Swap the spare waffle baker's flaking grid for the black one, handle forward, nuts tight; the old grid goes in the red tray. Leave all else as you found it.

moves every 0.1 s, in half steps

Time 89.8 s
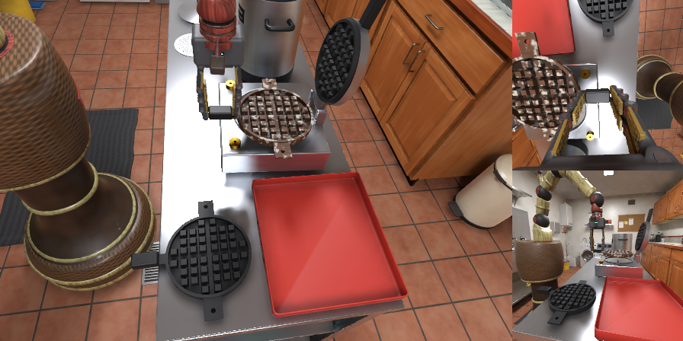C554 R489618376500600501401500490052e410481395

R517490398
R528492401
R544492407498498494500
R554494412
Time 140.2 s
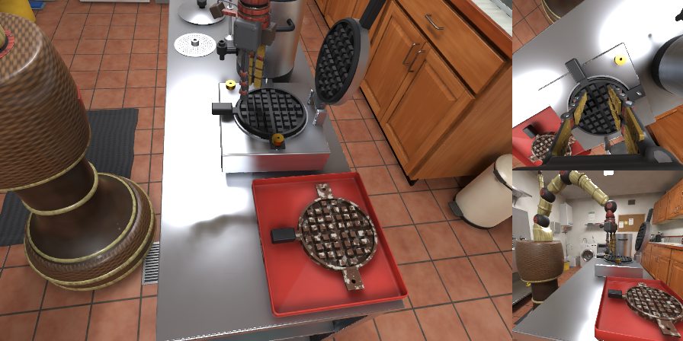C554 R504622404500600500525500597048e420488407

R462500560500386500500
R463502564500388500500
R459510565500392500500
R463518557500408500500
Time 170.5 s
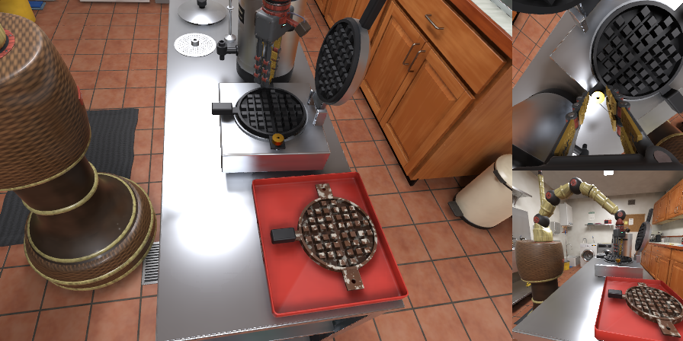C554 R518630427500600500450500414036e431501418

R498496501500412500500
R498496501499446498500
R496498499500474500500
R496496499
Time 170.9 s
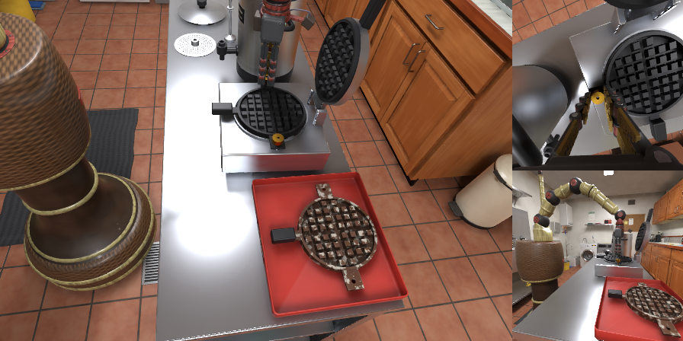C554 R518630427500600500483500401027e431502418

hold
Re512498505
hold
hold
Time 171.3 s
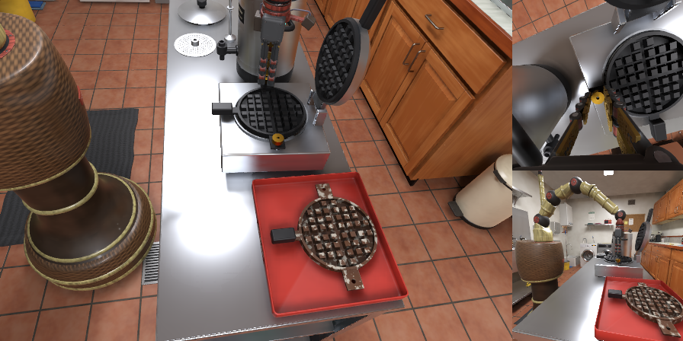C554 R518630427499600500483500401026e431501418

R496496501
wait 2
R496496501500550500500
R496496501500600500500
R496496501500622500500
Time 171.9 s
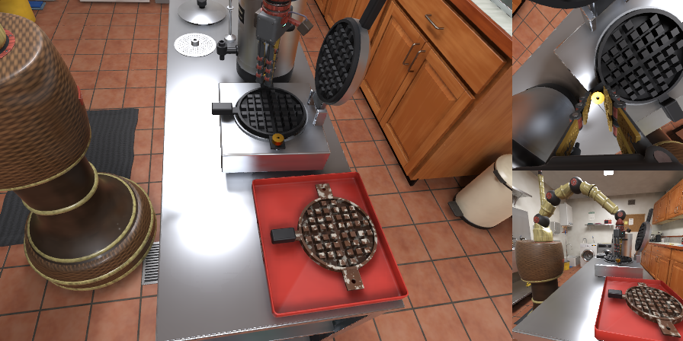C554 R518630427500600500451500413026e431501418

R496496501500624500500
R496496501500624500500
R496496501503624501500
R497496503503624501500
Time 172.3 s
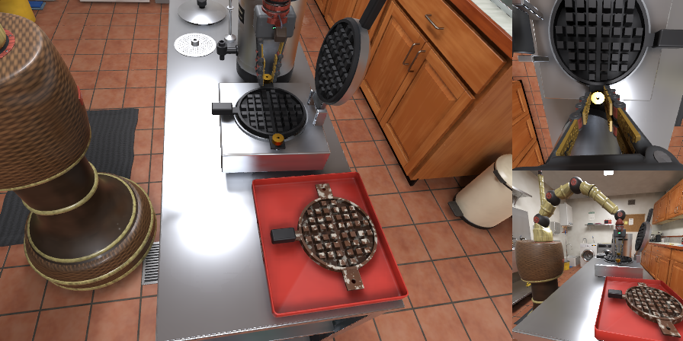C554 R518631427500600500401500484026e431501418

R497496503501624502500
R497496503501624502500
R497496503503624501500
R497496503502624499500
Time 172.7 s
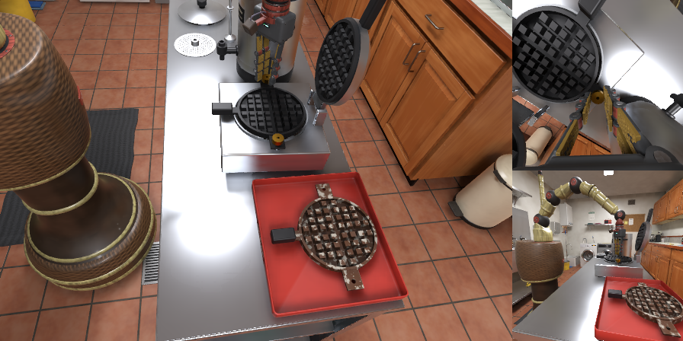C554 R518631427500600500434500575026e431501418

R499496503502624499500
R499496503503624501500
R499496503503624501510
R499496503502624499500
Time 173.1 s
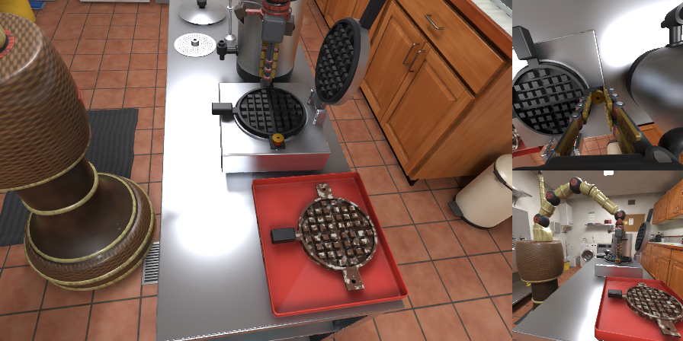C554 R518631427500600500518501598026e431501418

R499496503502618499500
R499496503502590499500
R499496503502548499500
R498496501500476500500
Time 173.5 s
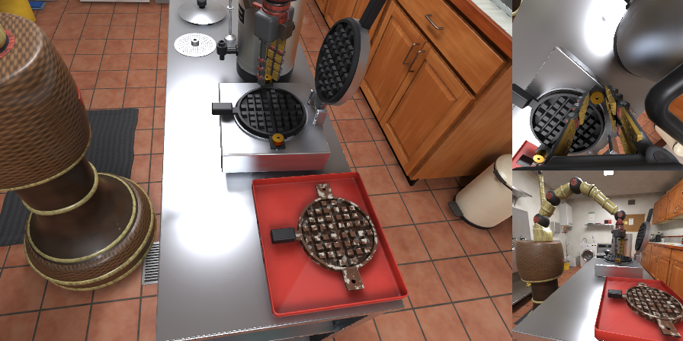C554 R518631427500600500564500577037e431501418

R497494499500414500500
R497496499499382498500
R498496501499376498500
R496496501499376498500
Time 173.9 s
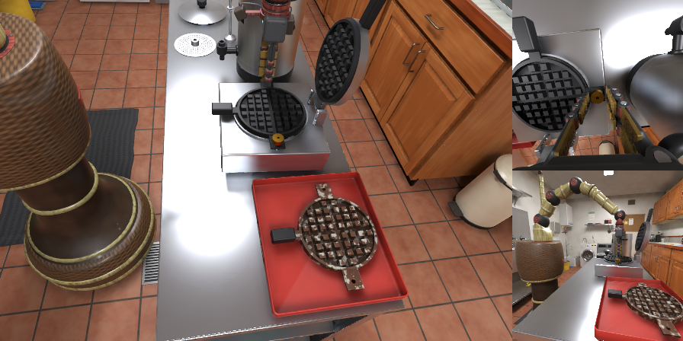C554 R518630427500600500486500599036e431501418

R498496501500376500500
R497496499500376500500
R498498501499376498500
R496496501499376498500
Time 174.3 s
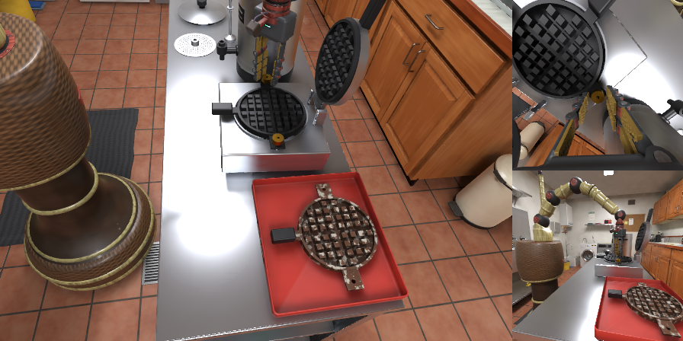C554 R518631427500600501420500560036e431501418

R496496501499376498500
R498496501499376498500
R497498499499376498500
R496496499497376499500
